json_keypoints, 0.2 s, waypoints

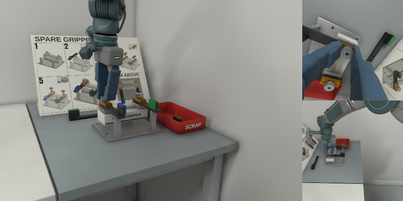R 669 -337 103, 12 4 -99, 95 30 12, 23. Base. Camera -23 -195 280, 89 -38 -26, -39 -92 3
{"arm": {"points": [655.3, -341.7, 222.3, 648.7, -343.8, 100.6, 689.8, -330.8, 105.9]}, "base": [0.0, 0.0, 0.000]}

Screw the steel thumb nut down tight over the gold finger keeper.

{"arm": {"points": [655.5, -339.1, 220.4, 660.2, -341.6, 100.1, 676.8, -353.2, 102.7]}, "base": [0.1, 0.0, 0.000]}
